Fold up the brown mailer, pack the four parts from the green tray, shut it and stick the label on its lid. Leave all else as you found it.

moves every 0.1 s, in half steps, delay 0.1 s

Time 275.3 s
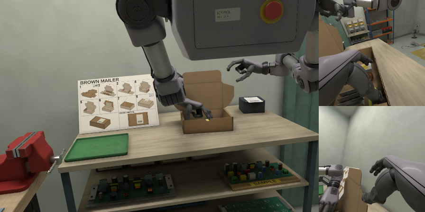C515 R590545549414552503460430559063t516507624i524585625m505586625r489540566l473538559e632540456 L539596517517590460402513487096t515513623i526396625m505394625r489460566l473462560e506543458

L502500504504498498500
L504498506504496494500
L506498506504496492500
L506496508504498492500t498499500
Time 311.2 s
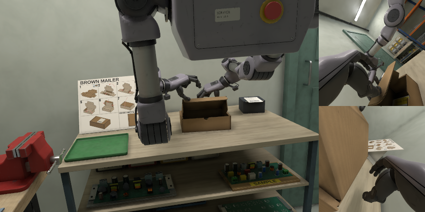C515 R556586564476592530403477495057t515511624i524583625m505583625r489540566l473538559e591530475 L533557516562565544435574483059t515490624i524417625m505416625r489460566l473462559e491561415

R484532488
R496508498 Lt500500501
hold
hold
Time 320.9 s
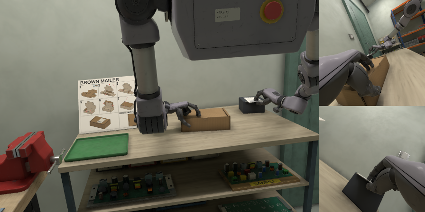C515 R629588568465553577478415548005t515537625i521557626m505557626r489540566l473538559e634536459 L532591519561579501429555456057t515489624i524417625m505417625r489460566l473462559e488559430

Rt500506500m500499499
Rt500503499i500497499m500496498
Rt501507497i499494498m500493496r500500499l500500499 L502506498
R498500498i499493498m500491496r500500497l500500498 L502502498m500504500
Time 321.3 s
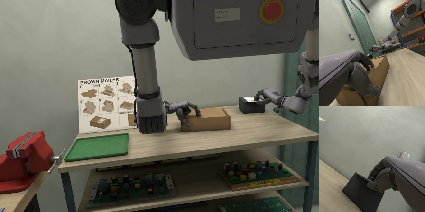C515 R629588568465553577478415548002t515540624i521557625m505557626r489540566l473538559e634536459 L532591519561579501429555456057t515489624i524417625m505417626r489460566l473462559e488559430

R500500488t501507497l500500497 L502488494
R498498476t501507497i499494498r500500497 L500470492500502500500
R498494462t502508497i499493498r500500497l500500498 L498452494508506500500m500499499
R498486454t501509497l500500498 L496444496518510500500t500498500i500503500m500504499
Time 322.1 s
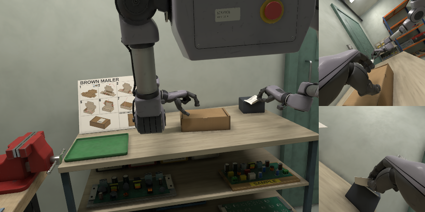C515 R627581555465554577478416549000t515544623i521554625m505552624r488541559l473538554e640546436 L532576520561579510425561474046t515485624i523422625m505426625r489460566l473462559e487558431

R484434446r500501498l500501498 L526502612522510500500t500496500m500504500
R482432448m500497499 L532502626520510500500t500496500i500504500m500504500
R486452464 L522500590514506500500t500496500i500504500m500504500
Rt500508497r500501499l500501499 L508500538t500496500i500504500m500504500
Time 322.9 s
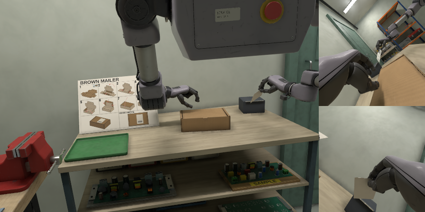C515 R624567544465553577478415548000t515544623i521554625m505552624r488543556l472540551e650544417 L538576545563576517424565490026t515475624i522432625m505436625r489460566l473462559e490546457

Lt500495500i500504500m500504500
Lt500495500i500504500m500504500
Lt500495500m500504500
Lt500496500i500504500m500504500
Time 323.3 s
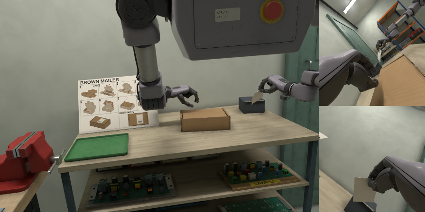C515 R624567544465553577478415548000t515544623i521554625m505552624r488543556l472540551e650544417 L537577545563576517424565490017t515470624i522437625m505440625r489460566l473462559e490546457

Lt500495500i500504500
Lt500495500i500504500
Li500504500
Lt500498499i500501500m500501500
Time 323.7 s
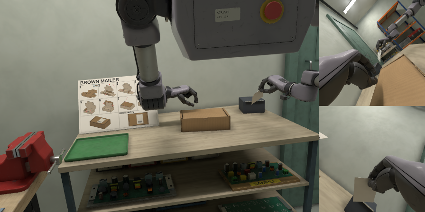C515 R624567544465553577478415548000t515544623i521554625m505552624r488543556l472540551e650544417 L537577545563576517424565490007t515464624i522441625m505444625r489460566l473462559e490546457

Lt500499500m500500501 B497504500
Lt500499500i500501500m500501500 B491515500
Ri499492497l500501500 Lt500494498i500503499m500502498r500500499l500500499 B485525500
Lt500499500i500501500m500500499r500500501l500500501 B483528500
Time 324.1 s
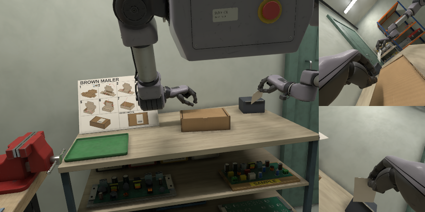C515 R619566541465553577478415548000t515544623i521553625m505552624r488543556l472540551e645544414 L533576542563576517424565490003t515462624i521443625m505445625r489460566l473462559e485546454

Lt500501500i500501500m500499500 B488521500
Lt500503501i500500501r500500501l500500501
Lm500499501
hold
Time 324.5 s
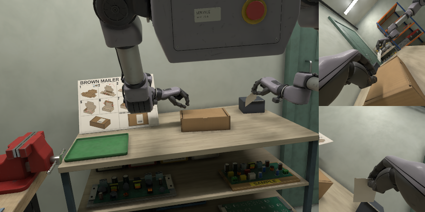C515 R613567537465553577478415548000t515544623i521553625m505552624r488543556l472541551e639544411 L526577538563576517424565490003t515462624i521444625m505444625r489460567l473462560e479546451

hold
hold
hold
hold
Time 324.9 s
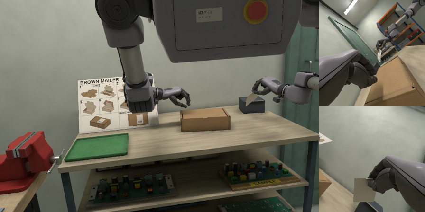C515 R613567537465553577478415548000t515544623i521553625m505552624r488543556l472541551e640544411 L527577538563576517424565490004t515462624i521444625m505444625r489460567l473462560e479546451

hold
R454498494500504506500
R408494488500510514500
R378492484502514520500
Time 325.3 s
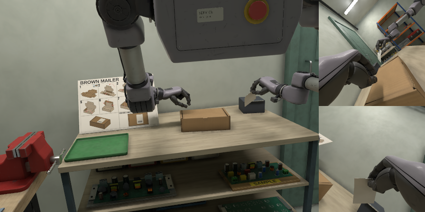C515 R608566537465552578481415549000t515544623i521553625m505552624r488543556l472541551e638545410 L528577539563576517424565490004t515462624i521444625m505444625r489460567l473462560e479546451

R378490482502514520500
R380488484502516522500
R384490486502518524500
R398498490502516524500
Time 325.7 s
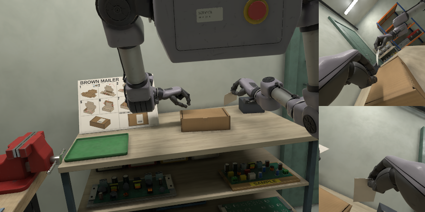C515 R582564533465546582500413549000t515543623i521553625m505552624r488543556l472541551e607559402 L527577538563576517424565490004t515462624i521444625m505444625r489460567l473462560e479546451

R414500494500514522500
R426500496500510520500
R442502498500502514500
R456508502500496506500
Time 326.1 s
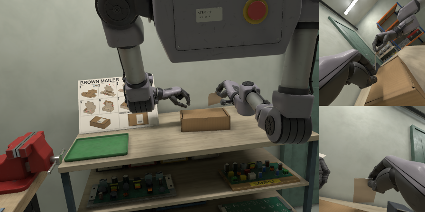C515 R565564532466540585518414548000t515543623i521553625m505552624r488543556l472541551e579561399 L527577538563576517424565490004t515462624i521444625m505444625r489460567l473462560e479546451

R464514504
R470518502502500500500
R476524496500504500500
R484528490500504500500
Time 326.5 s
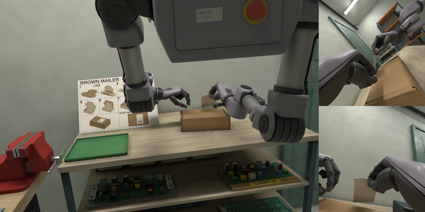C515 R557566533466539585519414547000t515543623i521553625m505552624r488543556l472541551e575560400 L527577538563576517424565490004t515462624i521444625m505444625r489460567l473462560e479546451

R488534482500504500500
R496536476500504500500
R500540474500504502500 L518502508
R500542474 L550504524
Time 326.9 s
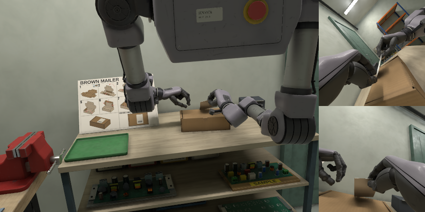C515 R555574529469540586521414547000t515543623i521553625m505552624r488543556l472541551e581561398 L527577538563576517424565490004t515462624i521444625m505444625r489460567l473462560e479546451

R502542478502500500500t500507497i499492496m500498499 L580508532
R502538484 L592510526500502502500
R500534488 L586518512
R498528492 L572524502
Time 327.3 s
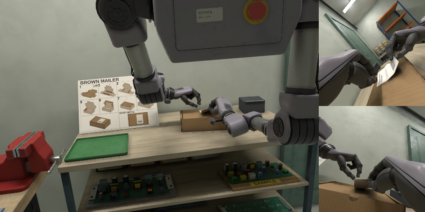C515 R555582524469539587521414546000t514543623i521552624m505552625r488543556l472541551e584561397 L544579544563576516424564491004t515462624i521444625m505444625r489460567l473462560e488540458

R500522496 L550528496
Rt501505499i500495498 L526526496
Rt501504499i500496499 L510522500
Ri500497499 L502518500
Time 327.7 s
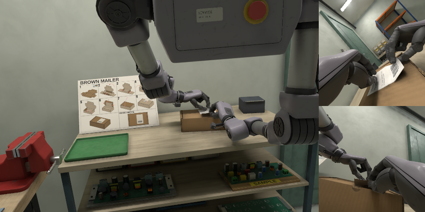C515 R555585523469539587521414546000t514542623i521552624m505554625r488543556l472541551e584561398 L553584543562576516424564491003t515462624i521444625m505444625r489460567l473462560e494536461

Rm500496499 L500516500
L500514498t499505502
L500514498t498508503
Rt501506498i500496498m500496498 L500514498t498510504
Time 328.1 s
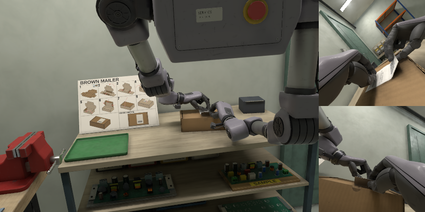C515 R555585524469539587521414546000t514542623i521552624m505554626r488543556l472541551e584561398 L553586544562576517424564491000t516455622i521443626m505444625r489460567l473462560e494535463

Lt498513504
L502512496t497516504
R500500498t501507498i500495499 Lt497518504
Rt501508498m500495498 Lt497520505
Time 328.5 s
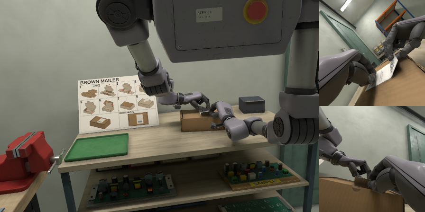C515 R555585524469539587521414546000t514542623i521552624m505554626r488543556l472541551e584561398 L553586544563576517424564491000t517453622i521442626m505444625r489460567l473462560e493534464

Lt496521505
Rt501509497 Lt496523505
Rt501507498 Lt496524505
R500498500t500503499i500498499m500498499 Lt496526505
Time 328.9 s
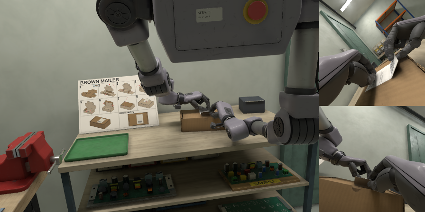C515 R555585524469539587521414546000t514542624i521552625m505554626r488543556l472541551e584561398 L553586544563576517424564491000t516455622i521443626m505444625r489460567l473462560e493534464

R500494500t500499500i500501500m500501500 Lt495527505
R500492500 Lt495528505
R500492498t500499500i500501500 Lt495529505
R500490498t500499500i500502500m500502500 Lt495530505
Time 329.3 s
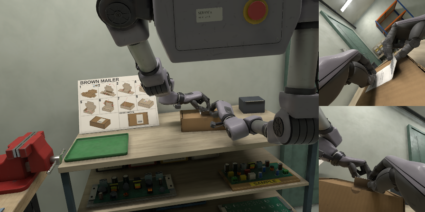C515 R555584524469539587521414547000t514539624i521553625m505555626r488543556l472541551e584561397 L553586544563576517424565491000t517456622i521443626m505444625r489460567l473462560e493534463

R500490496t501498499i500503500m500503500 Lt494532505
R500492490t502495499i501507500m500507500r500499502l500499502 Lt494533505
R502496482t503495499r500499505l500499504 Lt493533504
R504496472t504498499i500505501r500499505l500499504 Lt493533503
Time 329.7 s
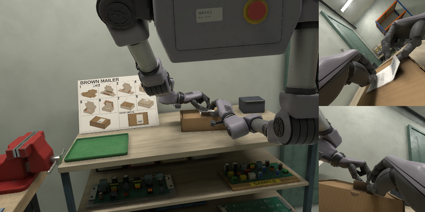C515 R555583524469539587521414547013t512530625i521558625m505560626r488542557l472540552e584561397 L553585544563576516424565491000t517458624i521444626m505444625r489460567l473462560e493534463

R506496460m500501500r500499506l500499505 Lt492534503
R508498446t505504498r500499505 Lt491533503
R510496442t505506498r500499504l500499503 Lt490534503
R508498452t504507498l500499502 Lt489534503
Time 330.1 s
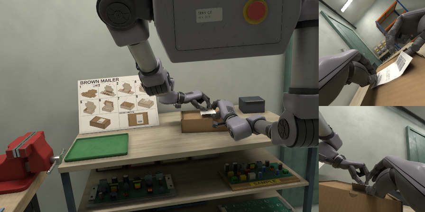C515 R556582517469539587521414546020t514526625i522561626m505562626r489541564l473539557e585560391 L554585544563576516424565491000t519458623i521444626m505444625r489460567l473462560e494534463

Rt504508498r500500501 Lt488534503
Rt502505499r500500501l500499501
Rt500503500
hold
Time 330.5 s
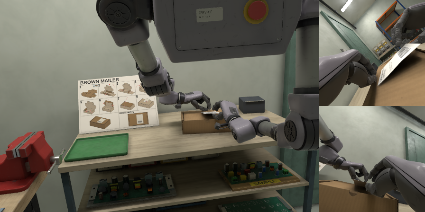C515 R557582513469539587521414546012t518534623i522561626m505562626r489540566l473538559e585559386 L554585544563576516424565491000t516458623i521444626m505444625r489460567l473462560e494534463

Rt498500501
Rt498499501
Rt498498501 L494514498500500498500
L492502496500502490500t491535503
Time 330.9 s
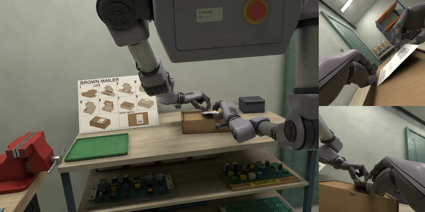C515 R557582513469539587521414546012t516534624i522561626m505562626r489540566l473537559e585559386 L554585544563576516425565491000t516458623i521444626m505444625r489460567l473462560e494534463

Rt499498501 L492492494500504484500t492533503
R496502502 L490486490500504488500t493531503
R496504504t499498500 L492486480500504492500t496525502
R498504504 L496488460500502494500t498518501
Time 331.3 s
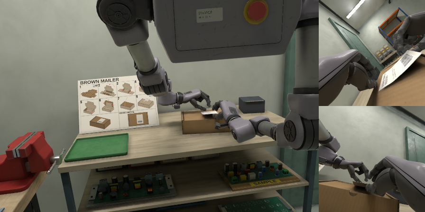C515 R557582513469539587521414546015t515532625i522561626m505562626r489540566l473537559e585559386 L554581543571569515431572493017t509475626i521444626m505444625r489460567l473462560e491533465

R500504502 L500494454500502494500t501512500
L500498466t504502500
Lt506496500
Lt506492500
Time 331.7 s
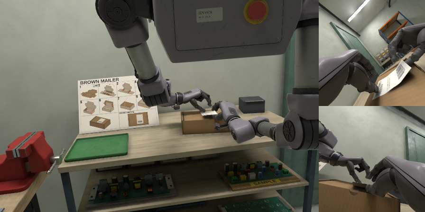C515 R557583514469539587521414547016t515531624i522561626m505562626r489540566l473537559e585560387 L553580536573567514433574495025t509484627i521444626m505444625r489460567l473462560e492542455

Ri500496500m500496500 Lt505487499
Ri499494500m500494500 Lt503484498
Ri499494499m500494499 Lt501486498
Ri499493499m500494499
